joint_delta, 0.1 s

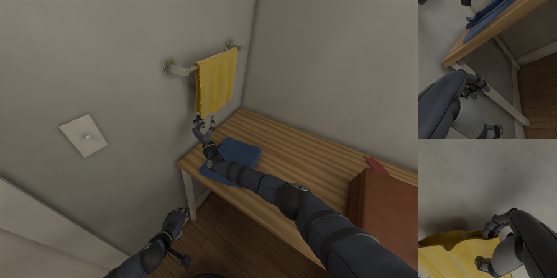R joints 55 -1 -85 49 -85 -48 24, 728 76 1040, 80 -20 57, 33 93 -14, 37, tips 15 21 124, 24 73 125, 6 73 125, -10 40 66, -21 39 60. L joints -20 31 -35 114 -27 -38 52, 357 142 732, 24 -6 -97, -95 20 -25, 62, tips 15 -8 124, 21 -85 125, 4 -85 125, -13 -86 122, -28 -88 109. Torso joints 749. Base. Head 6 43. Camera 133 8 1466, 73 7 -68, 10 -100 0

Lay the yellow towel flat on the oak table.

R502508506518508505486501t500500500i500500500m500500500r500500500l500500500 L500500500500500500500501t500499500i500500500m500500500r500500500l500500500
